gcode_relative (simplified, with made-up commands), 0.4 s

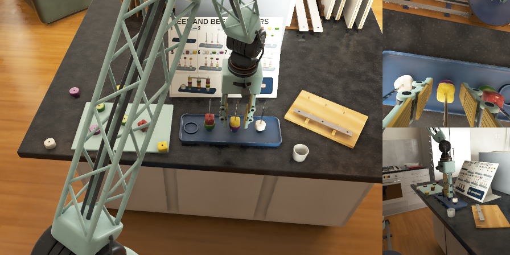R 630 -326 70, 0 0 -100, -4 100 0, 59. Camera -220 -251 1018, 65 6 -76, 9 -100 -1

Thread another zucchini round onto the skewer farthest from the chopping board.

G91 G1 X-0.6 Y0.1 Z41.4
